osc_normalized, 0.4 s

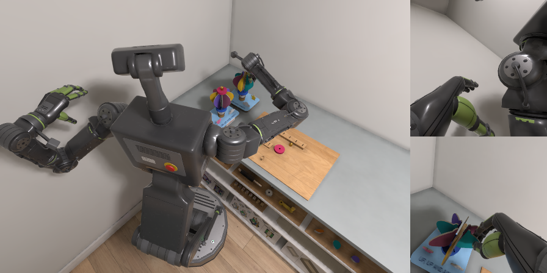R 605 -194 178, 13 11 -99, 92 -38 8, 1, tips 15 38 124, 24 54 126, 7 54 125, -10 41 63, -21 39 58. L 10 344 373, 69 14 -71, -73 17 -66, 96, tips 15 12 123, 21 -106 124, 4 -106 125, -13 -107 122, -28 -104 102. Base. Camera -345 -292 879, 57 23 -79, 33 -94 -4

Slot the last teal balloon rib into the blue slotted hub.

[0.063, -0.017, -0.003, -0.004, -0.004, 0.357, 1.00, 0.000, 0.000, 0.000, 0.000, 0.000, 0.000, 0.000, 0.000, 0.000, 0.000, 0.000, 0.000, 0.000, 0.000, 0.000, 0.000, 0.000, 0.000, 0.000, 0.000, 0.000, -1.00, 0.000, 0.000, 0.000, 0.000, 0.000, 0.000, 0.000, 0.000, 0.000, 0.000, 0.000, 0.000, 0.000, 0.000, 0.000, 0.000, 0.000, 0.000]
